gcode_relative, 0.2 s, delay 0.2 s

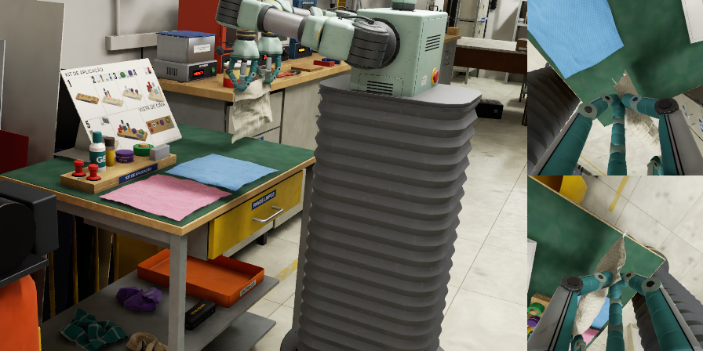R 529 -212 1028, 0 0 -100, -100 0 0, 0, tips 0 -12 145, 5 3 143, -6 4 144. L 520 -32 1029, 0 0 -100, 100 0 0, 6, tips 0 20 144, 6 4 147, -4 5 147. Base. Camera -467 1701 1382, 44 -85 -31, -88 -47 6

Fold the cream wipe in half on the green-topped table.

T1 G91 G1 X0.0 Y0.0 Z0.0 A0.0 B0.0 C0.0 S0.0
T2 G91 G1 X0.0 Y0.0 Z0.0 A0.0 B0.0 C0.0 S22.2
